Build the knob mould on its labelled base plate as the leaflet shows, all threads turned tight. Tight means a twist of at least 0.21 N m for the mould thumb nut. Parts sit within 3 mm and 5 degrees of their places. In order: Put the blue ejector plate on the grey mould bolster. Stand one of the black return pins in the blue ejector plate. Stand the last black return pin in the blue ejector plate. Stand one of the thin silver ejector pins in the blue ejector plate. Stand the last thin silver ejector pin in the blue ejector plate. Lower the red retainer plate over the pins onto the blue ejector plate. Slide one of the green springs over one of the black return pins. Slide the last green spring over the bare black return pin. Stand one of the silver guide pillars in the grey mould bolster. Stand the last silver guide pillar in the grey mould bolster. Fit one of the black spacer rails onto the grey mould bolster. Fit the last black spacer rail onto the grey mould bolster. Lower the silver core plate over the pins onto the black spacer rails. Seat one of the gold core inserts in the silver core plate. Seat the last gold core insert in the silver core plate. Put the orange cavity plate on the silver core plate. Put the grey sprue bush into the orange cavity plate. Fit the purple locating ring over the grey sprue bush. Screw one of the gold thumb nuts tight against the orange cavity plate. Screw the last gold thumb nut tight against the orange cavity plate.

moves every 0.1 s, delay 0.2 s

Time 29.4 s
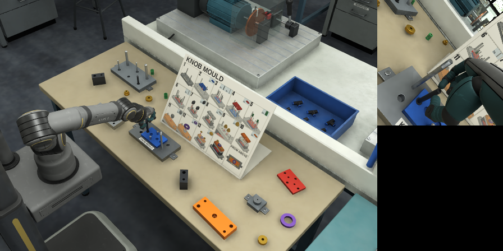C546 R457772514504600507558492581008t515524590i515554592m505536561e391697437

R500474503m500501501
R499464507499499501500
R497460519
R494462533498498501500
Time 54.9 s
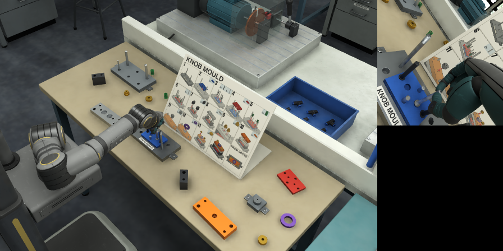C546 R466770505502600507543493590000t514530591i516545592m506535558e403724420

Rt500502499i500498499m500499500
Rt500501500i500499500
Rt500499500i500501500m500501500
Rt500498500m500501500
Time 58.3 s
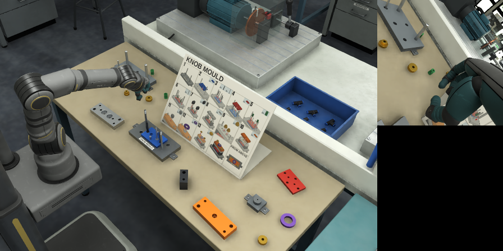C546 R451755539501600505543496590008t514525590i515554592m505536562e386685463

R473503561500500500500
R473504561499500500500
R473505561
R473506561
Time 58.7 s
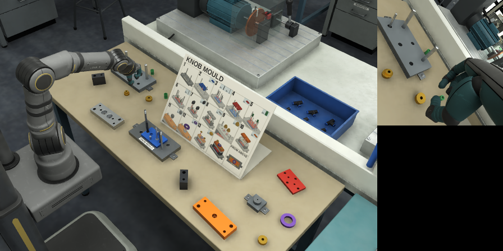C546 R441756561501600503543497590008t514524590i515554592m505536562e383684480

R473507560500500500500e481517550
R473508560
R474509560500500500500
R475511560500500501500
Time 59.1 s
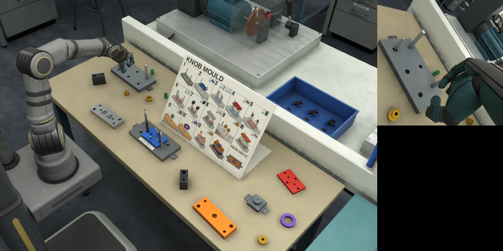C546 R429758586501600501544498590008t514524590i515554592m505536562e374690503

R475514558
R479517548500500500500
R485517536500500500500
R493514520
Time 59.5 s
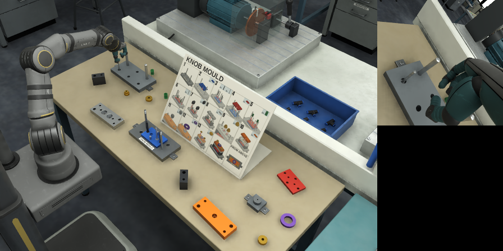C546 R421762606500600500544500590008t514524590i515554592m505536562e371698516

R498509508
R500505501
hold
hold
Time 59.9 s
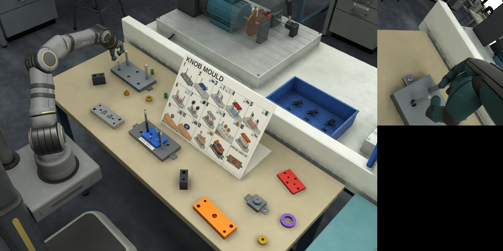C546 R416768615500600500544500590008t514524590i515554592m505536562e370705523

hold
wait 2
R502499498
hold
hold
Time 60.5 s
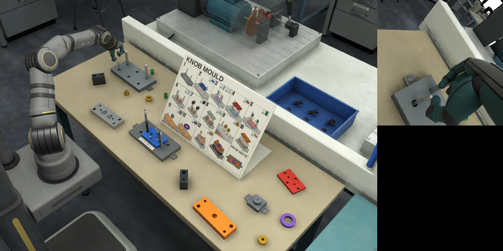C546 R416769615500600500544500590008t514524590i515554592m505536562e370705523

R501499499
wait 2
R501503499
R501507499
R501512499
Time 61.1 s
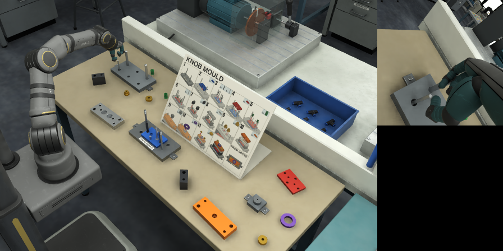C546 R416769615500600500544500590008t514524590i515554592m505536562e371705523

R501513499
R501511499
R500508499
hold
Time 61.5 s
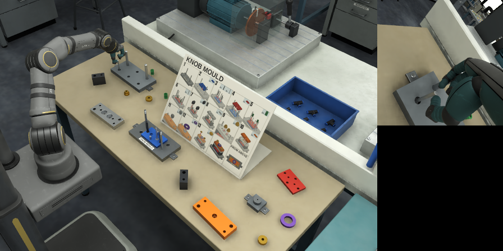C546 R416773615500600500544500590008t514524590i515554592m505536562e371706524

R501502500
hold
hold
hold
